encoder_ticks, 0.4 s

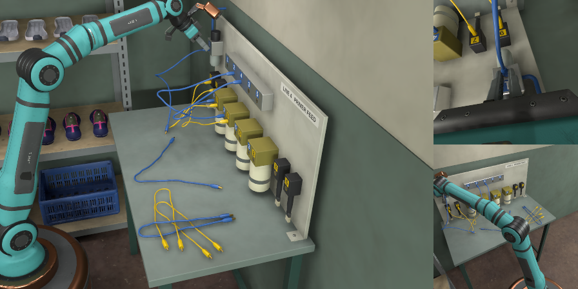R joints -24 16 68 -20 60 32, 892 299 307, 65 -4 -76, 6 100 0, 11. Camera 278 -1407 983, 31 79 -53, 94 -35 2
1773,2232,2819,1818,2735,2410,11

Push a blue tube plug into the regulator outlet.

1774,2231,2820,1818,2735,2410,28
